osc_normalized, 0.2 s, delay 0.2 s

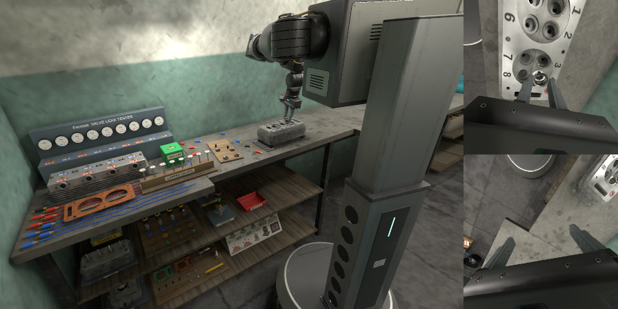R 450 -262 1102, 0 0 -100, 48 88 0, 110. L 535 17 924, 20 5 -98, 95 25 21, 29. Base. Camera -598 597 1341, 87 -19 -45, -24 -97 -6

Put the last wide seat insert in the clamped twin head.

[0.000, 0.000, 0.000, 0.000, 0.000, 0.000, -1.00, 0.003, 0.000, -0.005, 0.000, 0.000, 0.000, 0.58, 0.000, 0.000, 0.000]
